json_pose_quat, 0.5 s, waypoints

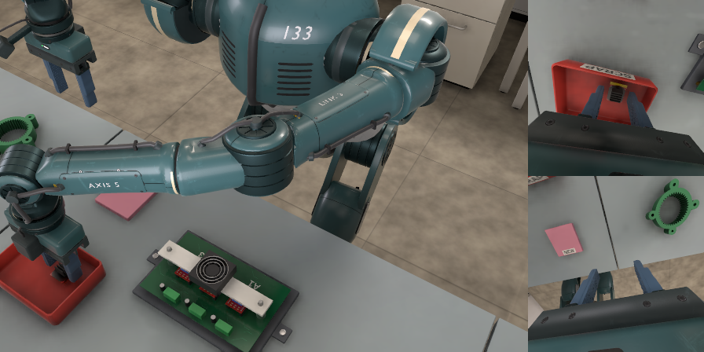R 300 -281 143, 0 0 -100, 0 -100 0, 62. L 529 -114 28, 4 -3 -100, 0 100 -3, 42. Base. Camera 730 391 733, -56 -36 -75, -54 84 0
{"right": {"position": [0.300, -0.281, 0.143], "rotation": [0.002, -1.000, 0.001, -0.002], "gripper": 0.062}, "left": {"position": [0.529, -0.114, 0.028], "rotation": [0.020, 0.001, 1.000, -0.014], "gripper": 0.042}, "base": [0.000, 0.000, 0.000]}

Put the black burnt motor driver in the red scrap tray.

{"left": {"position": [0.520, -0.108, 0.092], "rotation": [0.022, 0.006, 1.000, -0.018]}}
